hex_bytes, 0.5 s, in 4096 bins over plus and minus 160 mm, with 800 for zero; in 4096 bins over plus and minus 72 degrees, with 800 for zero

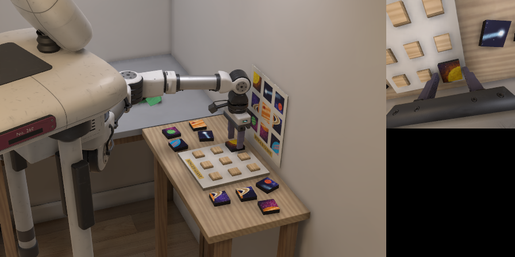R 166 1085 1746, 0 100 1, -39 -1 92, 57. Camera 1126, 1 51 86, 100 -2 0

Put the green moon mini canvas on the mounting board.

A56A857067F880650A5F0
